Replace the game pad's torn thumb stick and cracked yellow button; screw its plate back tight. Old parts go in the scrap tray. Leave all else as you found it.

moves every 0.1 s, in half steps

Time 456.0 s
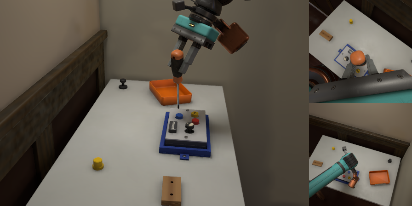C525 R513572459460590480430485570031

R462522431535476487500
R464524435535476487500
R467526434535476487500
R469530438535476487500
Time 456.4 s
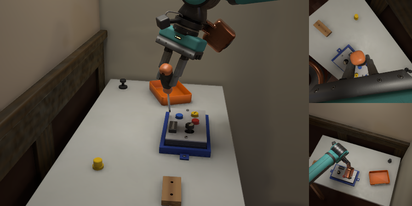C525 R506577447470595495419478555031

R471532439536476486500
R473534441536476486500
R474534442536476486500
R478536444533476486500
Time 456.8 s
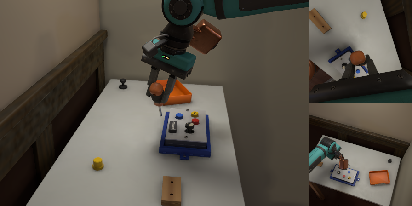C525 R501584437478597512410475537031

R480538448533476486500
R480540451535476487500
R482542452535476487500
R485542454535476487500
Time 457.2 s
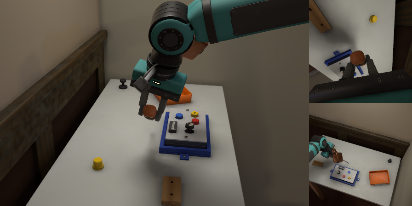C525 R497591428483594530404477518031

R487542458535476487500
R487544462536476486500
R487544465536476486500
R490544469536476486500
